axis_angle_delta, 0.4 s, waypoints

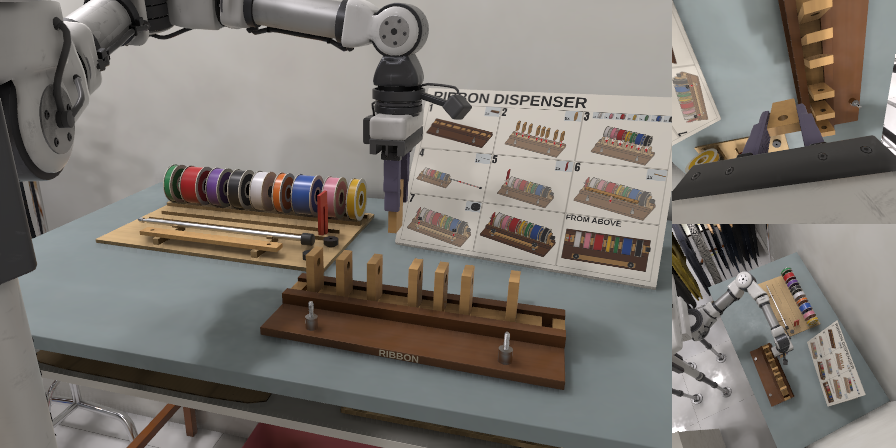R 653 -213 150, 0 0 -100, -99 -13 0, 35. Base. Camera -62 -500 383, 83 45 -33, 47 -88 -2

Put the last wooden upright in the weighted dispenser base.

position: -2.6 -14.7 0.0; rotation: -0.89 -0.43 -0.13 0.3; gripper: 2.9
base: 0.0 0.0 0.0
